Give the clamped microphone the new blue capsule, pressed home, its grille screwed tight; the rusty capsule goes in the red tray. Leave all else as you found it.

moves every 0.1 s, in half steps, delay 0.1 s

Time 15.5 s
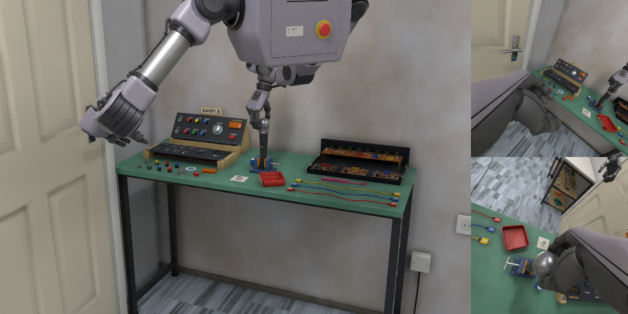C518 R524634765513596524449527418041t514516625i523573625m505570625r488543555l472540551e550568701 L419620666573557538546500411039t515480624i523426625m505426625r489460566l473462560e430572555

R507498491497442497500t499500500i500501500m500501500
R506498493497470497500i500501500m500502500
Rt500501500i500502500
Rm500501500
Rt500498499i500505500m500504499
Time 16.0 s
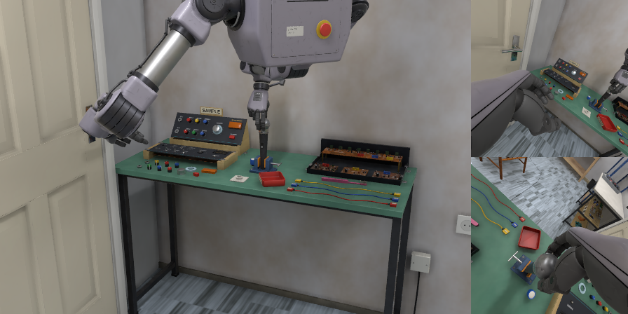C518 R525633764507597525473526407047t512512625i523576626m505573626r488543555l472540551e547564702 L419620666573557538546500411039t515480624i523426625m505426625r489460566l473462560e430572555

R501500497t502497499i501507500m500509499r500498504l500499504
Rt503495499i501510500m500512499r500499505l501498505
Rt503497500i501507500m500508500r500500506l501498505
R500500500500506500500t501499501i500503500r500499506l500499504
R498500501500530500500t500501501i500499500l500500503
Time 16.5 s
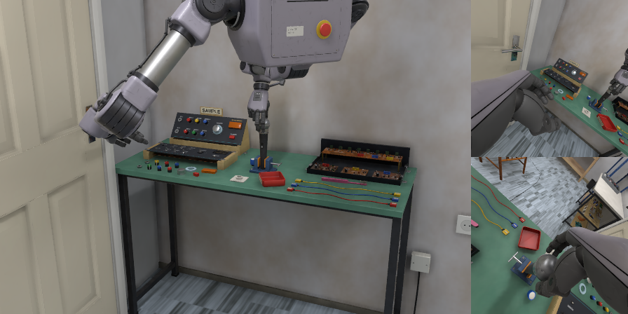C518 R525633764508597525472526408063t515507624i524586626m505585625r488541562l473537557e547565702 L419620666573557538546500411039t515480624i523426625m505426625r489460566l473462560e430572555

R498500501500558500500r500499503
R497500503500584500500t500501500r500500502l500500501
R500500504500602500500
R500500504501608502500
R498500505501612502500
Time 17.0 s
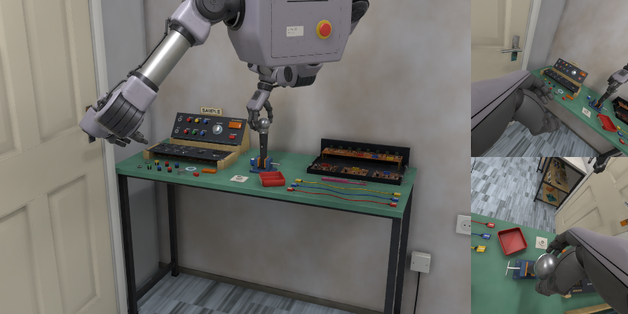C518 R525633764523597512415526455061t515509625i524585626m505585625r489540566l473537559e555574697 L419620666573557538546500411039t515480624i523426625m505426625r489460566l473462560e430572555

R498500505500610500500
R501500506500612500500
R502500504500612500500
R502500504500612500500
R501500506500610500500
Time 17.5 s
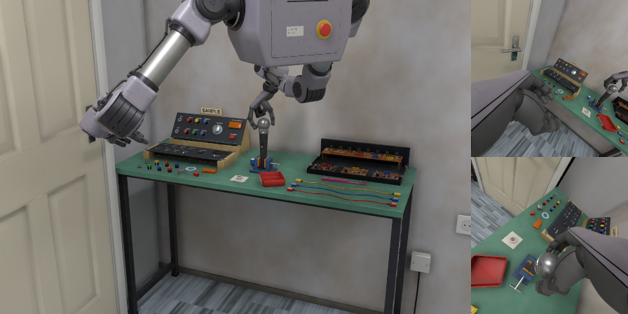C518 R525633765522596486417526549061t515509625i524585626m505585625r489541566l473537559e559584685 L419620666573557538546500411039t515480624i523426625m505426625r489460566l473462560e430572555

R502500506502612499500
R503500503502612499500
R503500501500612500500
R504502500500612500500
R504502500499612498500
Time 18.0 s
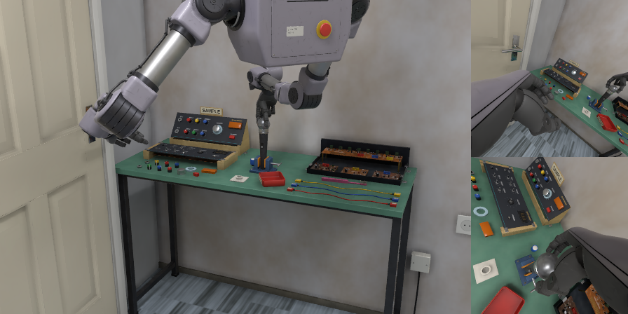C518 R525633765497597474508526596061t515509625i524585626m505585625r489541566l473537559e554586678 L419620666573557538546500411039t515480624i523426625m505426625r489460566l473462560e430572555

R504500498499610498500
R502500499499610498500
R501500497499612498500
R502500495499612498500
R502498495499612498500
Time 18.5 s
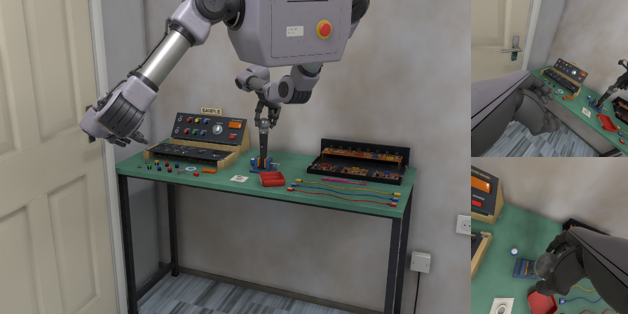C518 R525633765477596487582526551061t515509625i524585626m505585625r489541566l473537559e545580682 L419620666573557538546500411039t515480624i523426625m505426625r489460566l473462560e430572555

R500500496499610498500t500501500i500498500m500498500
R501500497499610498500t500504500i500496500m500495500
R501498497497606499500i500496500
R501498497498592501500t500504500i500495500m500495500
R498498496500570500500t500504500i500495500m500495500
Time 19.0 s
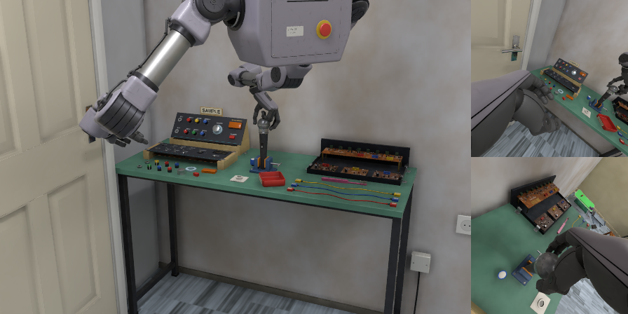C518 R525633765476597511588526461052t515513625i523580626m505580625r489541566l473537559e541569694 L419620666573557538546500411039t515480624i523426625m505426625r489460566l473462560e430572555

R498500496499536498500t500504500i500495500m500495500
R500500500498506501500t500504500i499495500m500495500
R501500502498472501500t500499500i499494500m500495500
R502500504500442500500t500503499i500497499m500498499
R500500504500414500500t501511499i500495499m500496499r500500498l500500498
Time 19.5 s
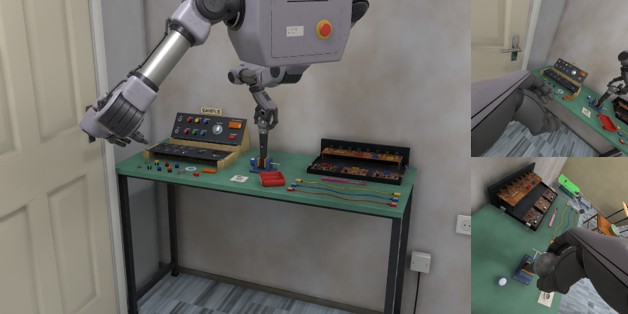C518 R525633765476597509590525465046t515514624i523575626m505575625r489541566l473537559e541569694 L419620666573557538546500411039t515480624i523426625m505426625r489460566l473462560e430572555

R498500505501396502500t501519497i499493498m500494498r500500497
R500498504503390501500i499492499m500493498l500500497
R500498504502388499500t501518497i499489499m500491498r500500497
R498500505502388499500i499489498r500500497l500500498
R498500505500390500500l500500498
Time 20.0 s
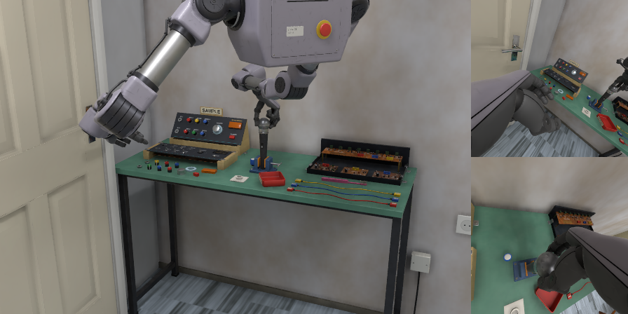C518 R525633765479597485578526557043t514516624i523575626m505575625r489541561l473537556e545581681 L419620666573557538546500411039t515480624i523426625m505426625r489460566l473462560e430572555

R497498503500390500500t502518497i499490498r500500497l500500498
R494498502500390500500
R494498502501386502500r500501497l500501498
R494498502501388502500
R496500500500390500500
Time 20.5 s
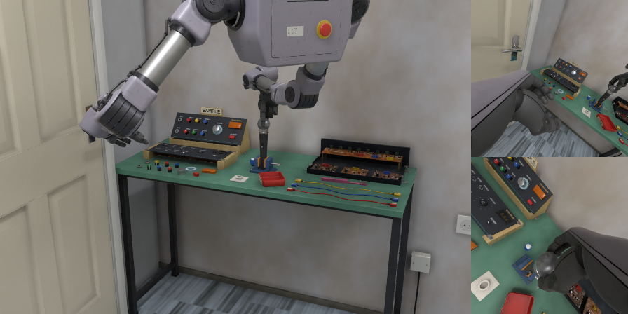C518 R525633765502597474491526596043t514516624i523575625m505574625r488541557l473538553e554586678 L419620666573557538546500411039t515480624i523426625m505426625r489460566l473462560e430572555

R495500498500392500500r500501498l500501499
R495498498500392500500
R497498497500386500500
R497498497498388501500t502518497r500501500l500501499
R497498497498388501500
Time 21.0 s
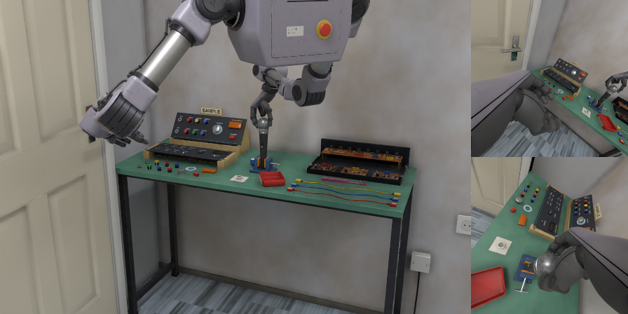C518 R525633765525596491410526535043t515516624i523575625m505574625r488543556l472540551e559583686 L419620666573557538546500411039t515480624i523426625m505426625r489460566l473462560e430572555

R498498494498388501500
R499498494501388502500
R500498496500388500500
R500500496498388501500
R503500497498388501500
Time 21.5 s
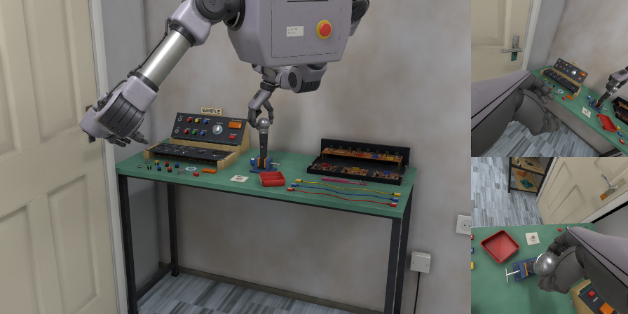C518 R525633765522597514419526448043t515516624i523575625m505574625r488543556l472540551e554572698 L419620666573557538546500411039t515480624i523426625m505426625r489460566l473462560e430572555

R503498497500394500500t501513498i499493499m500494498
R503498497500410500500t500504500i500498500m500498500
R502498499500430500500t500499500i500501500m500501500
R502498499500460500500
Rt500499500i500501500m500501500
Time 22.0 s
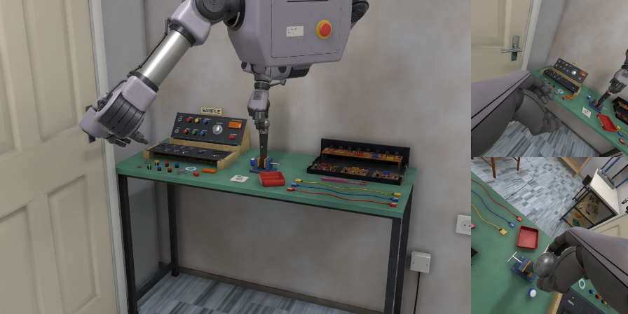C518 R525633765507597525472526407047t515514625i523576626m505575626r488543556l472540551e547564703 L419620666573557538546500411039t515480624i523426625m505426625r489460566l473462560e430572555

Rm500501500
Rt500497500i500503500m500503500
Rt500494500i501507500m500508500r500499503l500499503
Ri501507500m500508500r500499505l500499504
Rt500498500r500499505l500499504
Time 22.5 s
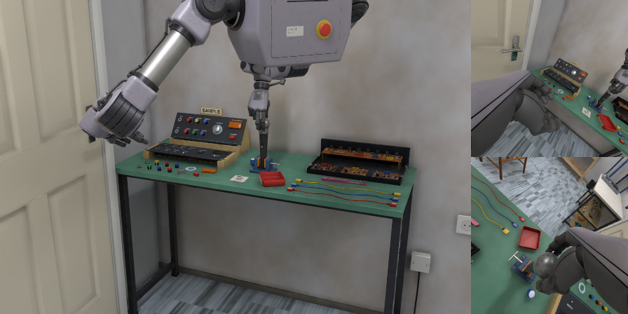C518 R525633765507597525473526407059t515509625i524583626m505583626r488542559l473539553e547564703 L419620666573557538546500411039t515480624i523426625m505426625r489460566l473462560e430572555

R500500500500504500500r500499505l500499505
R498500501500528500500r500499505
R498502501500556500500r500498504l500499503
R498502501499582498500
R499500503500602500500
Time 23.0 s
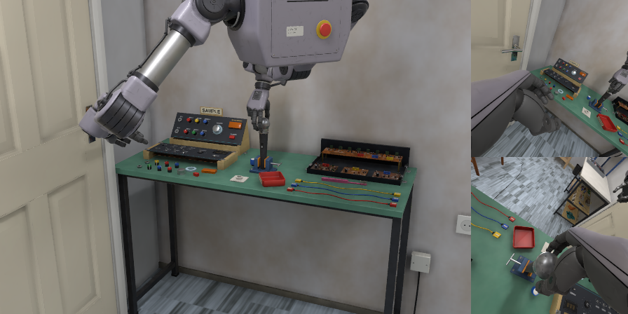C518 R525633765516597520441526424060t515509625i524584626m505585626r489540566l473538559e551568701 L419620666573557538546500411039t515480624i523426625m505426625r489460566l473462560e430572555

R497500503500608500500l500500501
R499502503500612500500
R500500504500614500500
R502500504500612500500
R500500504501610502500
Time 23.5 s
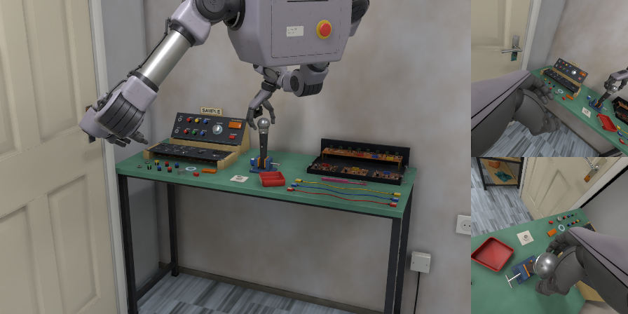C518 R525633765526596497404526510060t515509625i524584626m505585626r489540566l473538560e559580691 L419620666573557538546500411039t515480624i523426625m505426625r489460566l473462560e430572555

R499502503501612502500
R503502501500610500500
R503500503500612500500
R503500503501612497500
R503500501501610497500
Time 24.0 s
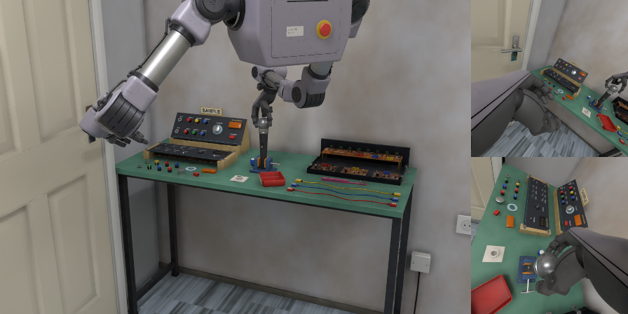C518 R525633765511597477458526587060t515509625i524584626m505585626r489540566l473538560e557586680 L419620666573557538546500411039t515480624i523426625m505426625r489460566l473462560e430572555

R502502499499612498500
R504502498500612500500
R504500500499610498500
R504500498499610498500
R501500497499614498500
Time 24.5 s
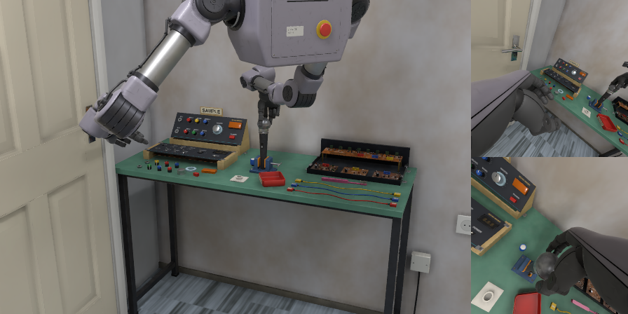C518 R525633765485597479553526581060t515509625i524584626m505585626r489540566l473538560e548583679 L419620666573557538546500411039t515480624i523426625m505426625r489460566l473462560e430572555

R503500497499612498500
R501500497499610498500
R501498497499612498500t500501500i500499500m500498500
R500498496499612498500t500504500i500496500m500495500
R500500496500608500500m500495500
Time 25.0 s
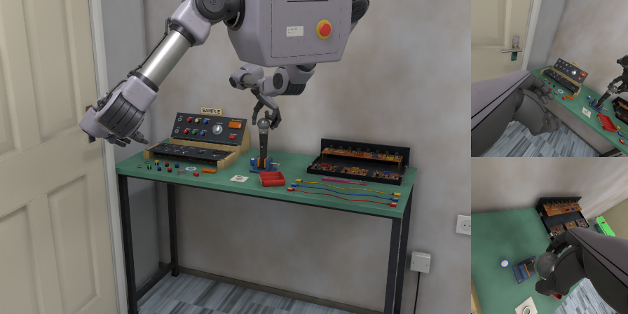C518 R525633765475597504596526486056t515511625i524582626m505581626r489540566l473538560e542574689 L419620666573557538546500411039t515480624i523426625m505426625r489460566l473462560e430572555

R500500496500592500500t500504500i500495500m500494500
R500498496497572499500t500504500i500495500m500494500
R499498498497542499500t500504500i500495500m500494500
R501500502500510500500t500504500i499495500m500494500
R501500502501474502500t500501500i500499500m500498500
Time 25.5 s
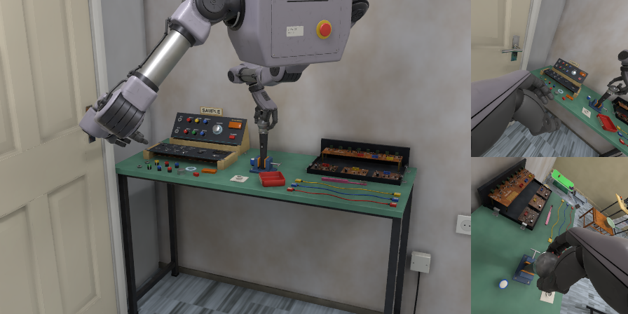C518 R525633765479597514581525447046t515515625i523577626m505575626r489540566l473538560e540567696 L419620666573557538546500411039t515480624i523426625m505426625r489460566l473462560e430572555

R501500502500444500500t501507499i500497499m500496498r500500499l500500499
R500500504500416500500t501514498i500494499m500493498r500500497l500500497
R501500506500396500500t501518497i499492499m500491497
R500500504500392500500t501516497i499492499r500500497l500500497
R498500505500390500500t501518497i499490499m500489497r500500497l500500498
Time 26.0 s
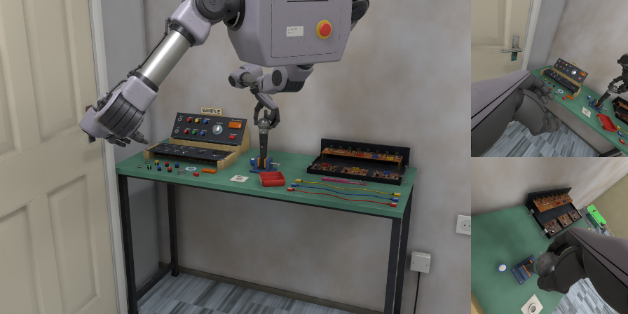C518 R525633765475597492593526527043t515517624i523576625m505575625r489540562l473538556e543576686 L419620666573557538546500411039t515480624i523426625m505426625r489460566l473462560e430572555

R498498505501390502500l500500498
R497498503501388502500r500500497l500500498
R495500504502388499500l500501498
R494500502502386499500i499491498r500501497l500501498
R494498502500388500500
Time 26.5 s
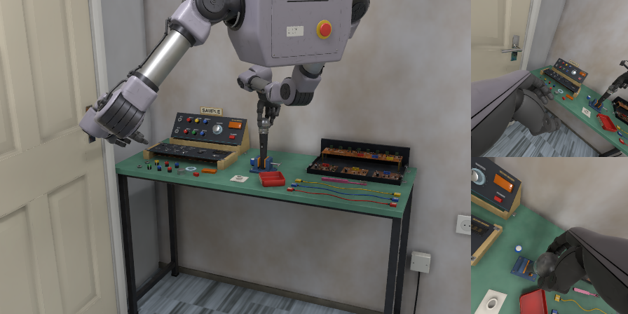C518 R525633765492597476533525591043t514517624i523575626m505574625r489540558l473539553e550584678 L419620666573557538546500411039t515480624i523426625m505426625r489460566l473462560e430572555

R494498501498390501500t502518497l500501498
R496498500501388502500r500501499
R495498498501388502500
R495498498500390500500
R495500498500388500500r500502499l500501499
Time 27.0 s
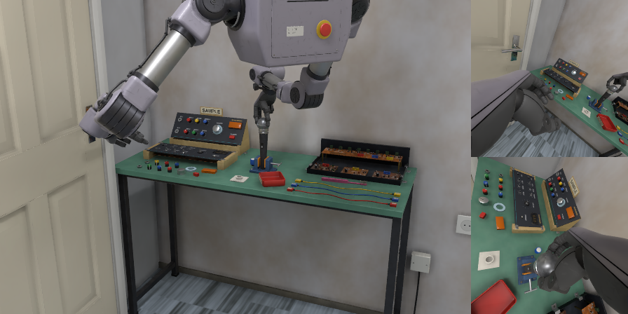C518 R525633765516597480440526576043t514517624i523575625m505574625r488542556l472539551e558585682 L419620666573557538546500411039t515480624i523426625m505426625r489460566l473462560e430572555

R497498497498388501500
R498498494498386501500
R498498494500390500500
R500498496501390502500
R500498496498388501500
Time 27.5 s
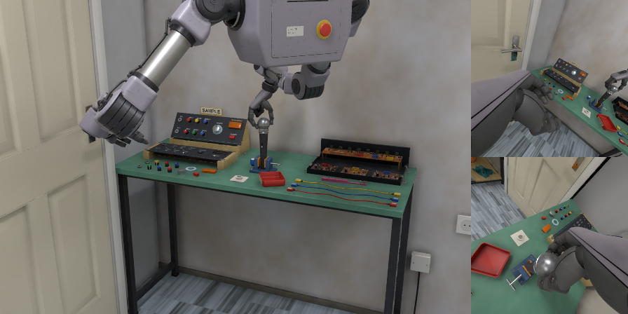C518 R525633765526597504404526488043t515516624i523575625m505574625r488543556l472540550e558578693 L419620666573557538546500411039t515480624i523426625m505426625r489460566l473462560e430572555

R500498496498388501500
R502498495500388500500
R503498497500390500500t502514498i500494499m500493498
R503498497500406500500t501505500i500498500m500497500
R502498499500428500500t500499500i500501500m500501500
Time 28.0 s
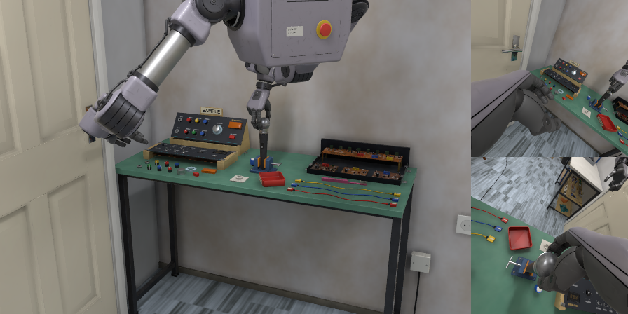C518 R525633765511597523457526414044t516516625i523575625m505574626r488543556l472540550e549566702 L419620666573557538546500411039t515480624i523426625m505426625r489460566l473462560e430572555

R502500499500460500500
R500500500500484500500t499500500i500501500m500501500
Rt499500500i500501500m500501500
Rt499497500i500503500m500503500
Rt500494500i501506500m500508500r500499503l500499502
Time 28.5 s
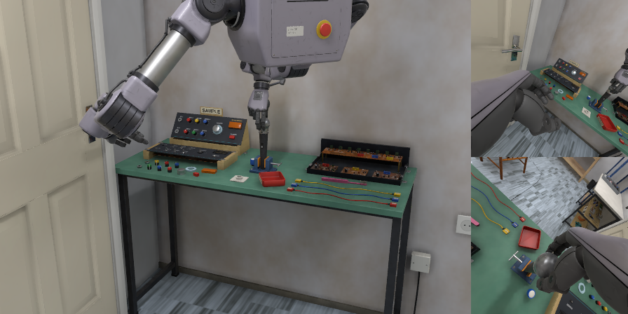C518 R525633765507597525473526407049t515513625i523578625m505577626r488543556l472540550e547564703 L419620666573557538546500411039t515480624i523426625m505426625r489460566l473462560e430572555

Rt500493499i501507500r500497506l501498505
Rt500497500r500497506l501498506
R500500500500508500500m500502499r500498506l500498505
R500500500500532500500t500501500r500500505l500499504
R499500503500562500500t500501500r500500503
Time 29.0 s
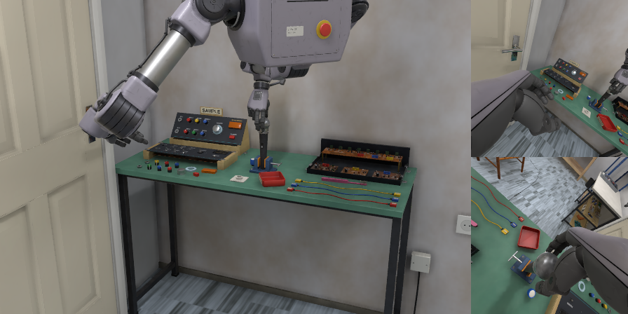C518 R525633765509597524464526410061t515508625i524584625m505584625r489540564l473537558e548565703 L419620666573557538546500411039t515480624i523426625m505426625r489460566l473462560e430572555

R499500503500590500500
R499500503500608500500r500500501l500500501
R499502503500616500500
R497502503500620500500
R498500505500618500500
